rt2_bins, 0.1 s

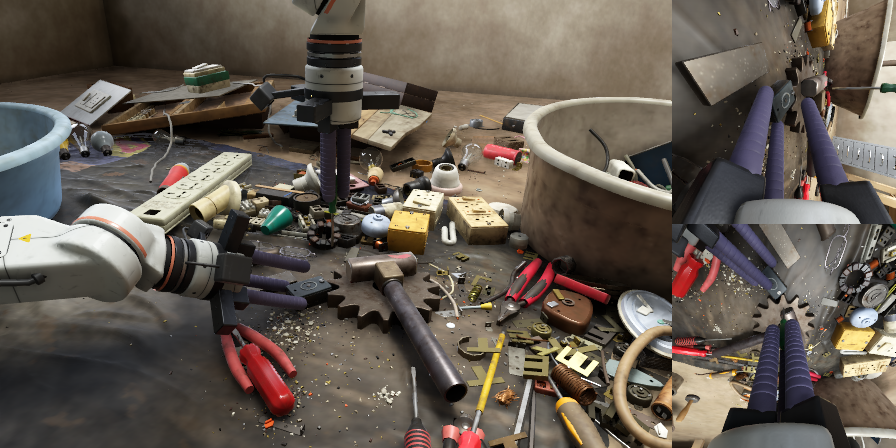R 743 -113 159, 0 0 -100, 53 85 0, 10. L 697 -77 32, 71 -55 -44, 35 -27 90, 40. Camera 186 -320 388, 85 31 -42, 35 -94 2

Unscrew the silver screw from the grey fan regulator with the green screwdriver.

0 125 131 121 128 128 128 254 128 128 128 128 128 128 193
